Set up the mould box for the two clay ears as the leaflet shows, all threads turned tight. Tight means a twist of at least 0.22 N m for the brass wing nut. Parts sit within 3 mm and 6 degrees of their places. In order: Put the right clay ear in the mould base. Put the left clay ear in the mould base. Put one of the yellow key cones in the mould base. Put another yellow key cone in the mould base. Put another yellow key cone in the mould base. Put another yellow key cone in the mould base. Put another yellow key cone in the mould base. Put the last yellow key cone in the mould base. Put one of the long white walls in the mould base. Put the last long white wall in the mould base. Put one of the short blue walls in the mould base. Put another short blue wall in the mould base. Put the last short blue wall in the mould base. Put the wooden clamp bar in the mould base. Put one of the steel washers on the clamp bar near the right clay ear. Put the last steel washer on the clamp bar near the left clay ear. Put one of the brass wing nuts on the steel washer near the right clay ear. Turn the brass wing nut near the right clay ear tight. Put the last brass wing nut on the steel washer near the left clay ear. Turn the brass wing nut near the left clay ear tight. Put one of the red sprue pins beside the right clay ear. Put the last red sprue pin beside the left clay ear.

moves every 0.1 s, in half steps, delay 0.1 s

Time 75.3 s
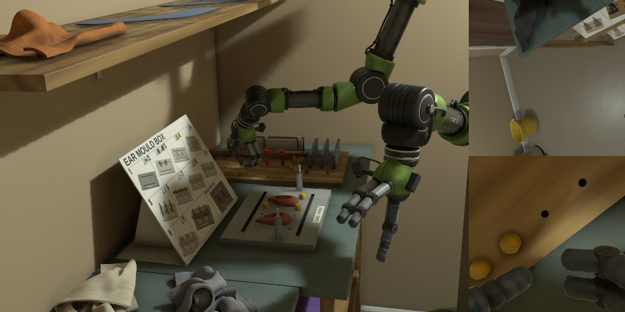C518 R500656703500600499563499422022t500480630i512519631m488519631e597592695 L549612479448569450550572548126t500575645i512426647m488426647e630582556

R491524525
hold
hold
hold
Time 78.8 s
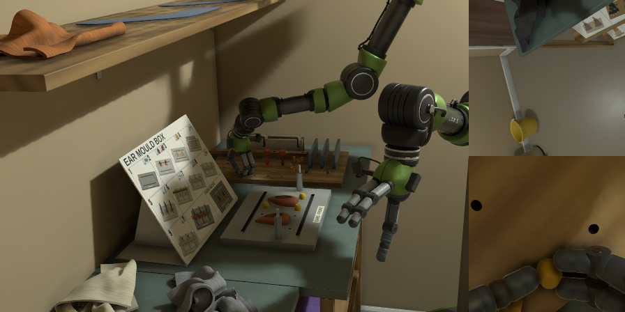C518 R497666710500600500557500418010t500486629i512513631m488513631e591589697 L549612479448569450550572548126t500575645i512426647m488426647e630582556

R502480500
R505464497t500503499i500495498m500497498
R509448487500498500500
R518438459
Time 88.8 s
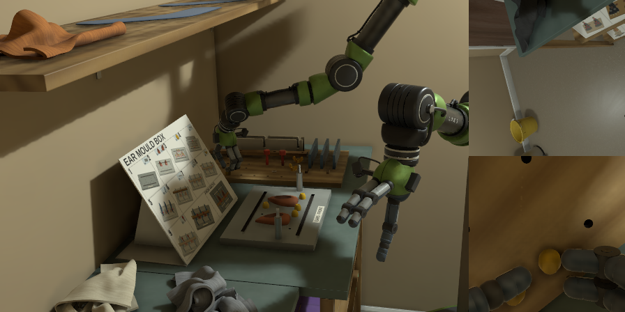C518 R486662713500600500558500418022t500480630i512519631m488519631e580583698 L549612479448569450550572548126t500575645i512426647m488426647e630582556

R502512500
R502512500
R502512500
R502510500
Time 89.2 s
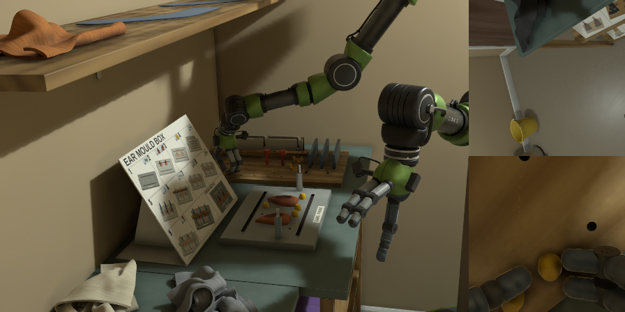C518 R486664713500600500558500418022t500480630i512519631m488519631e579582698 L549612479448569450550572548126t500575645i512426647m488426647e630582556

R502506500
hold
hold
hold
hold
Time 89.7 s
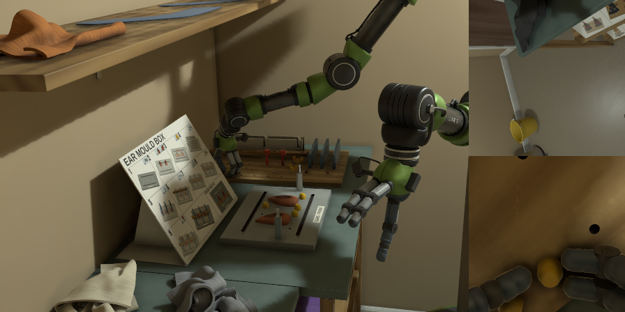C518 R486666713500600500558500418022t500480630i512519631m488519631e578581698 L549612479448569450550572548126t500575645i512426647m488426647e630582556

Rt500505500i500495500m500495500
hold
Rt500505500i500495500m500495500
Rt500505500i500495500m500495500
Rt500503500i500495500m500495500
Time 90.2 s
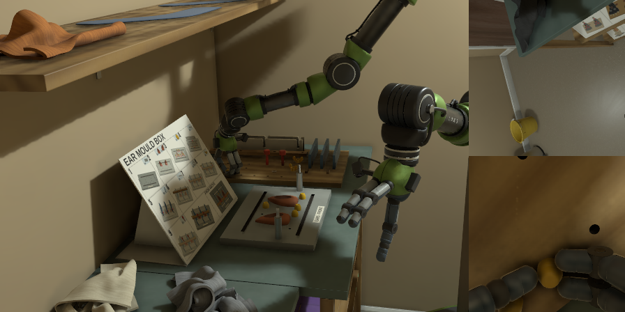C518 R486666713500600500558500418012t500485630i512514631m488514631e578581698 L549612479448569450550572548126t500575645i512426647m488426647e630582556

Rt500501499i500499499m500499499
Rt500503498i500498498m500498498
Rt500505496i500497497m500497497
R502498502t500506497i500496498m500496498
R502496502i500496498
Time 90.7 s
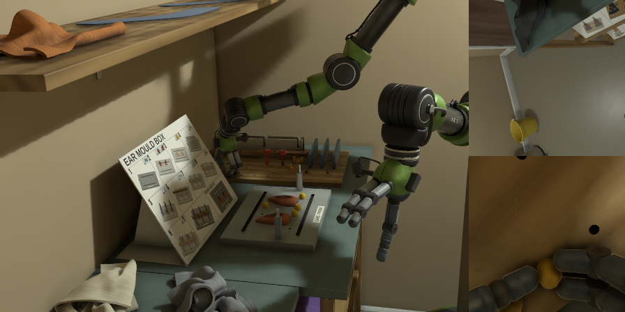C518 R486666713500600500558500418011t500486629i512513631m488513631e578581698 L549612479448569450550572548126t500575645i512426647m488426647e630582556

R502492502t500504498
R502486500m500495497
R502478500
R503462496
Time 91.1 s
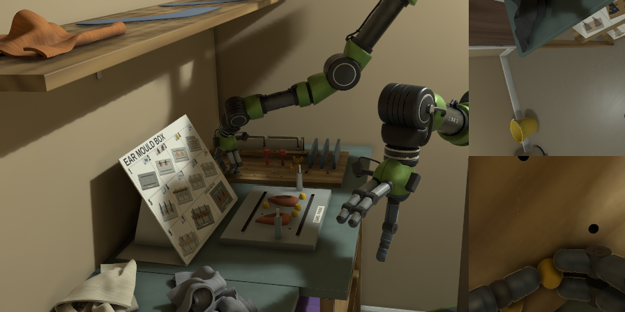C518 R486665713500600500557500418010t500487628i512514631m488514631e578582698 L549612479448569450550572548126t500575645i512426647m488426647e630582556

R507442487500496500500
R514426462500484500500
R521420433500472500500
R529432406500462500500
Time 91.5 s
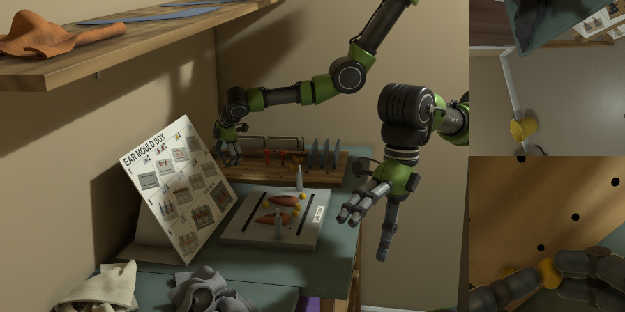C518 R487656710500600500561500421010t500487628i512513631m488514631e582584697 L549612479448569450550572548126t500575645i512426647m488426647e630582556

R532450390500456500500
R535470384500454500500
R535482383500452500500
R535490383500452500500
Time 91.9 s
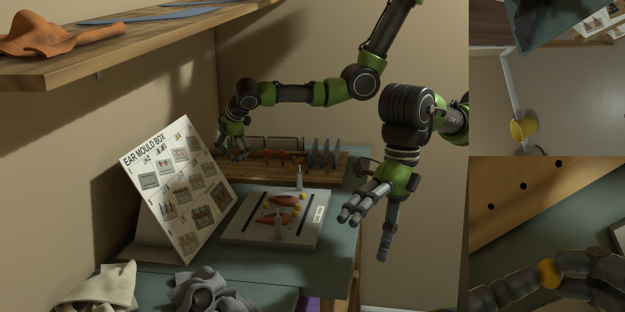C518 R492648692499600501579501438010t500487628i512513631m488514631e591589693 L549612479448569450550572548126t500575645i512426647m488426647e630582556

R535494383498452500500
R535498383498452500500
R535500383498452500500
R535500383498452500500
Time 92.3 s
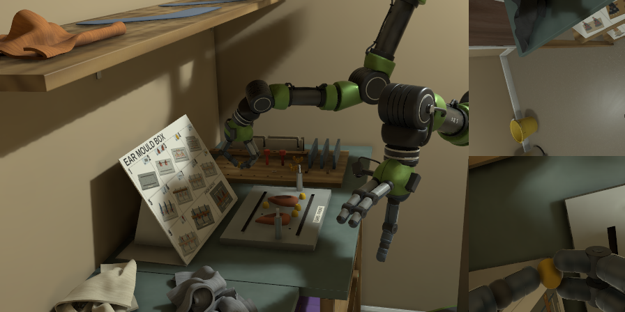C518 R497647672500600501593501462010t500487628i512513631m488514631e597592688 L549612479448569450550572548126t500575645i512426647m488426647e630582556

R535500383498452500500
R535502383500452500500
R535506383500452500500
R535512383498452500500
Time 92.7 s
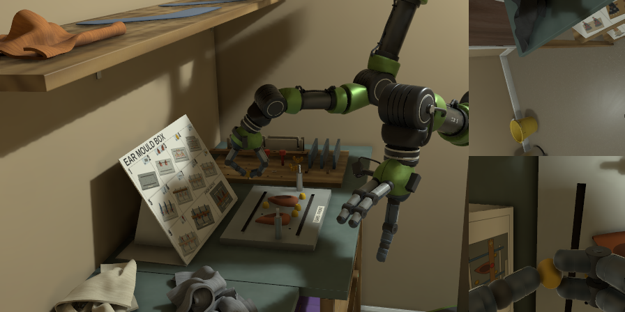C518 R503647652499600501599501489010t500487628i512513631m488514631e600592684 L549612479448569450550572548126t500575645i512426647m488426647e630582556

R534524386498454500500t500503499i500495497
R531542392498456500500
R529556406498462500500
R520562437498474500500
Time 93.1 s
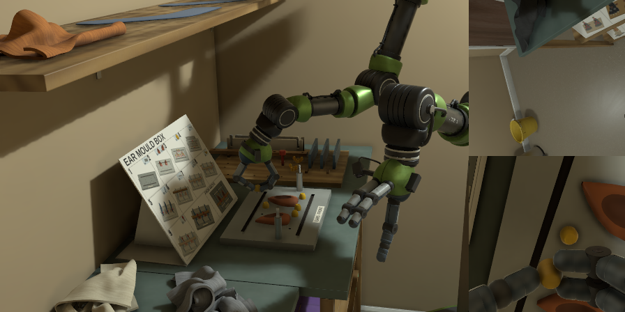C518 R508652633500600501599500515010t500487629i512513631m488514631e601592679 L549612479448569450550572548126t500575645i512426647m488426647e630582556

R513558466498486500500
R506538489
hold
R502504502
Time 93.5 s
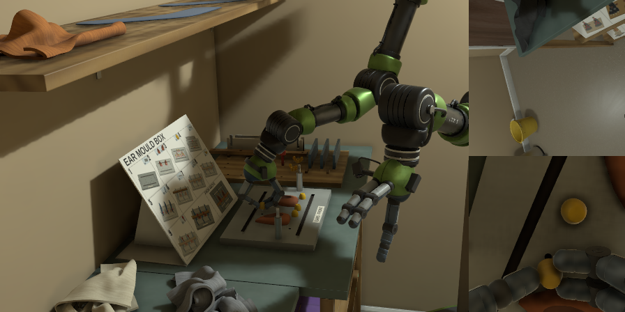C518 R510660626500600500597500524010t500486629i512513631m488514631e599590676 L549612479448569450550572548126t500575645i512426647m488426647e630582556

hold
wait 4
R499498504
hold
hold
